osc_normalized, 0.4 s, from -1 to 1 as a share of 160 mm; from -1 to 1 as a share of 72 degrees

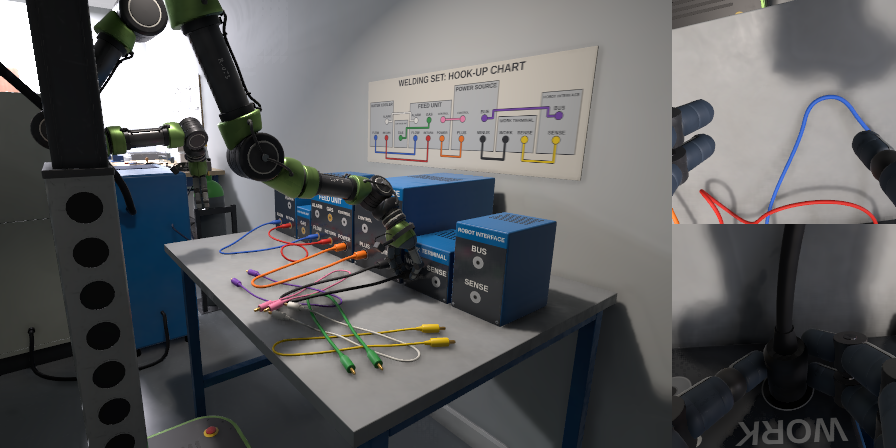R 590 -308 855, 27 1 -96, -4 100 0, 18, tips 0 -17 144, 12 18 146, -12 19 146. L 229 291 1003, 5 -2 -100, 29 96 0, 84, tips 0 51 145, 12 -50 146, -12 -50 147. Base. Camera -149 -1044 1230, 55 80 -22, 82 -57 0

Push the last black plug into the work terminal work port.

[-0.020, -0.007, 0.011, 0.000, 0.000, 0.000, 0.69, 0.000, -0.153, 0.069, 0.000, 0.132, 0.047, 0.000, 0.143, 0.053, 0.002, 0.000, 0.000, 0.000, 0.000, 0.000, -0.35, 0.000, 0.000, 0.000, 0.000, 0.000, 0.000, 0.000, 0.000, 0.000, 0.000, 0.000, 0.000]
